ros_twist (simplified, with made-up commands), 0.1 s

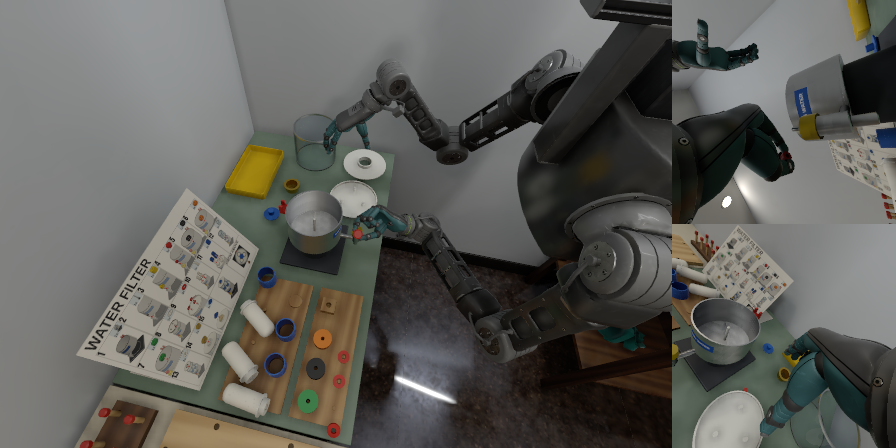R 508 -173 1033, 0 0 -100, 94 35 0, 96, tips 15 -12 123, 21 106 124, 4 106 125, -13 107 122. L 433 56 941, 59 80 6, -66 53 -53, 4, tips 15 -33 123, 16 -60 124, 6 -44 64, -10 -43 57. Base. Camera 434 517 1638, 8 -56 -82, -98 -19 3

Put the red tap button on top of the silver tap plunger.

right_twist: {linear: {x: 0.000, y: 0.000, z: 0.000}, angular: {x: 0.00, y: 0.00, z: 0.00}}
right_gripper: {position: 0.096}
right_thumb: {thumb_x: 0.000, thumb_y: 0.000, thumb_z: 0.000}
right_index: {index_x: 0.000, index_y: 0.000, index_z: 0.000}
right_middle: {middle_x: 0.000, middle_y: 0.000, middle_z: 0.000}
right_ring: {ring_x: 0.000, ring_y: 0.000, ring_z: 0.000}
left_twist: {linear: {x: 0.003, y: -0.042, z: 0.024}, angular: {x: 0.71, y: 0.11, z: 0.00}}
left_gripper: {position: 0.000}
left_thumb: {thumb_x: 0.000, thumb_y: 0.000, thumb_z: 0.000}
left_index: {index_x: 0.000, index_y: 0.000, index_z: 0.000}
left_middle: {middle_x: 0.000, middle_y: 0.000, middle_z: 0.000}
left_ring: {ring_x: 0.000, ring_y: 0.000, ring_z: 0.000}
cmd_vel: {linear: {x: 0.000, y: 0.000}, angular: {z: 0.00}}
